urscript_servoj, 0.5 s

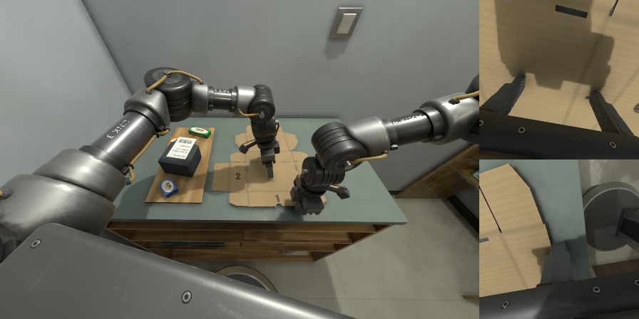R joints 105 14 -117 125 -63 -1 92, 396 -119 12, -1 -1 -100, -96 -26 1, 0. L joints 93 7 -102 83 -66 4 91, 557 2 17, 5 -22 -97, 97 24 0, 95. Torso joints 718. Base. Head 14 49. Camera 123 19 531, 63 16 -76, 25 -97 0
servoj([1.8263, 0.2358, -2.0441, 2.1778, -1.0977, -0.0095, 1.6110]) # right
rq_move(255) # right
servoj([1.6212, 0.1220, -1.7789, 1.4454, -1.1484, 0.0749, 1.5812]) # left
rq_move(34) # left
set_torso([0.718])
set_base([0.000, 0.000, 0.0000])
set_head([0.2478, 0.8591])

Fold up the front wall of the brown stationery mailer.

servoj([1.8617, 0.2446, -2.0222, 2.1685, -1.1069, 0.0324, 1.6030]) # right
servoj([1.6094, 0.1180, -1.7862, 1.4400, -1.1397, 0.0666, 1.5755]) # left
rq_move(32) # left
set_base([0.000, 0.000, 0.0001])
set_head([0.2455, 0.8590])
